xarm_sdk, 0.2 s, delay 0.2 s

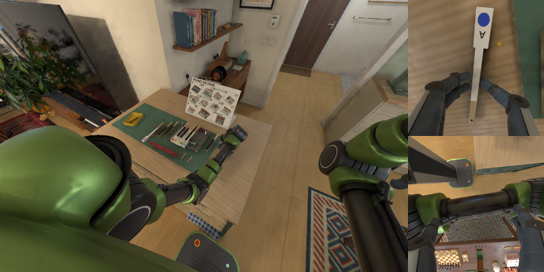R 270 -207 1447, 0 0 -100, 100 0 0, 126, tips 0 -75 146, 12 74 147, -12 74 147. L 631 176 914, -3 -6 -100, 40 91 -7, 17, tips 0 18 146, 12 -17 147, -12 -17 147. Base. Head 30 48. Camera 103 39 1663, 58 33 -75, 50 -87 0
right.set_servo_cartesian([270.3, -207.3, 1446.8, -179.9, 0.0, 90.0])
right.set_gripper_position(850)
right.move_thumb(0.0, -74.8, 145.6)
right.move_index(11.5, 73.6, 146.7)
right.move_middle(-11.5, 73.6, 146.7)
left.set_servo_cartesian([630.8, 176.3, 914.4, -176.2, 0.0, 156.2])
left.set_gripper_position(118)
left.move_thumb(0.0, 17.7, 145.8)
left.move_index(11.5, -16.6, 147.0)
left.move_middle(-11.5, -17.0, 146.9)
base.move(0.0, 0.0, 0.0)
head.move(29.9, 48.0)

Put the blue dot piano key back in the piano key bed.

right.set_servo_cartesian([270.2, -207.6, 1446.7, -179.9, 0.0, 90.0])
left.set_servo_cartesian([630.4, 176.2, 913.5, -176.2, 0.1, 156.2])
left.set_gripper_position(44)
left.move_thumb(0.0, 11.7, 145.8)
left.move_index(11.5, -10.6, 147.0)
left.move_middle(-11.5, -11.0, 146.9)
base.move(-0.1, 0.1, 0.0)
